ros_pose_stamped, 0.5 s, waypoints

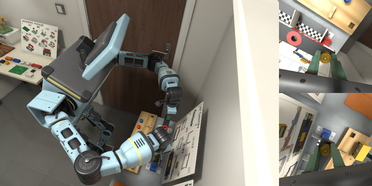R 570 -203 155, 0 0 -100, -79 -61 0, 26. L 570 77 154, 0 0 -100, -29 96 0, 25. Base. Camera 581 -594 1030, -20 66 -73, 94 33 4
right_pose: {position: {x: 0.5703, y: -0.2033, z: 0.1553}, orientation: {x: -0.897, y: 0.441, z: 0.001, w: 0.001}}
right_gripper: {position: 0.0261}
left_pose: {position: {x: 0.5702, y: 0.0772, z: 0.1541}, orientation: {x: 0.149, y: -0.989, z: 0.001, w: 0.002}}
left_gripper: {position: 0.0250}
base: {forward: 0.0000, left: 0.0000, turn_left: 0.000}

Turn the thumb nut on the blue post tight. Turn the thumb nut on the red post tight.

right_pose: {position: {x: 0.5702, y: -0.2031, z: 0.1564}, orientation: {x: -0.544, y: 0.839, z: 0.001, w: 0.002}}
right_gripper: {position: 0.0005}
left_pose: {position: {x: 0.5701, y: 0.0773, z: 0.1550}, orientation: {x: -0.375, y: -0.927, z: 0.000, w: 0.002}}
left_gripper: {position: 0.0001}
base: {forward: 0.0000, left: -0.0002, turn_left: 0.000}
